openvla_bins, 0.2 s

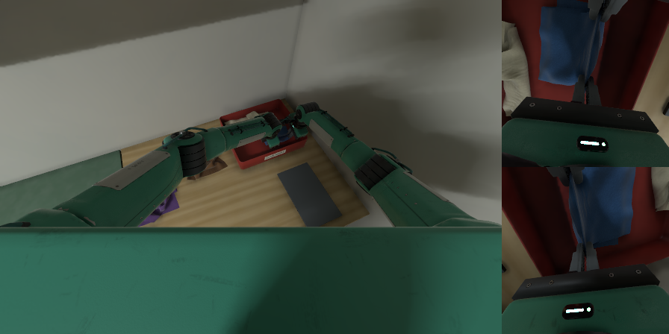R 194 -161 981, -15 28 95, -37 -91 20, 5. L 93 -125 962, 9 18 98, 38 90 -20, 4. Base. Head 0 60. Camera 814, 0 -50 -87

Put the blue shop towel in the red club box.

129 132 130 127 128 128 16 129 132 131 128 129 127 14 128 128 128 128 128
